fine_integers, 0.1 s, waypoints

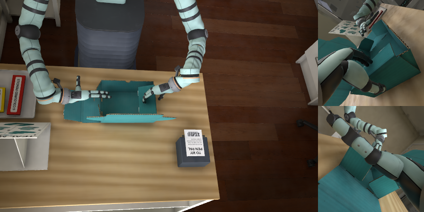R 512 -71 38, 0 56 -83, 1 83 56, 81, tips 103 9 31, 22 121 81, 4 129 86. L 512 177 71, 15 -17 -97, -21 96 -20, 59, tips 13 -5 105, 17 -76 105, 3 -78 105. Base. Camera 1066 -64 1221, -40 21 -89, 7 98 19
51157,-7127,3809,-153,-29986,-9208,8060,10344,941,3115,2242,12068,8109,379,12854,8573,51237,17684,7052,-3337,29761,-2803,5913,1295,-512,10494,1708,-7550,10477,315,-7820,10507,0,0,0

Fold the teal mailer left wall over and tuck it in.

51275,-7117,3694,-223,-30047,-9122,8060,10345,943,3108,2276,12195,7973,450,12874,8560,51292,17701,6345,-3329,29823,-2579,4328,1302,-504,10494,1813,-7192,10573,317,-7116,10610,1,-9,-3
